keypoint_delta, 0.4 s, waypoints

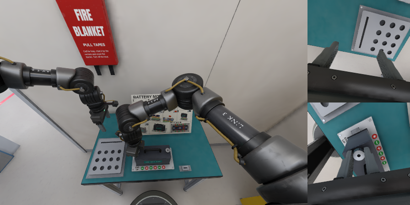R -90 600 230, 0 100 0, 17 0 99, 23. L -273 520 360, 0 100 0, 4 0 -100, 84. Base. Head -2 45. Camera 715, 0 70 71, 100 0 0

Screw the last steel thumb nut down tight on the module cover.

R502499501479501522521500478 L501500500 B500500500
